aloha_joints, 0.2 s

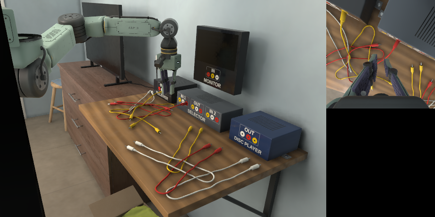R joints -55 105 89 94 -103 -89 -62, 764 64 112, 4 1 -100, 39 -92 0, 18. Torso joints 618. Base. Camera 148 -783 458, 53 76 -38, 83 -56 2
[-0.957, 1.830, 1.554, 1.645, -1.797, -1.547, -1.086, 0.15, 0.618, 0.000, 0.000, 0.000]

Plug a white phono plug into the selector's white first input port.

[-1.094, 1.870, 1.556, 1.767, -1.845, -1.525, -1.474, 0.15, 0.618, 0.000, 0.000, 0.000]
